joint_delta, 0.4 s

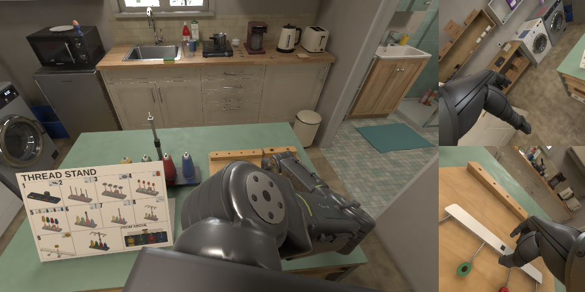R joints -52 19 62 78 49 -35 11, -27 -685 42, 0 0 -100, 27 -96 0, 29, tips 13 11 105, 13 69 106, 5 36 68, -8 34 55, -18 32 50. L joints -20 138 54 114 108 -70 61, 446 158 582, 0 0 -100, -100 0 0, 81, tips 13 10 103, 18 -89 104, 3 -90 105, -11 -90 102, -24 -88 86. Torso joints 931. Base. Head -80 42. Camera 65 -83 728, 13 -73 -67, -98 -17 0

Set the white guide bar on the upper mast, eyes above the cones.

R500500500500500500500551t500479498i506520498m500553537l500500499 B500500500
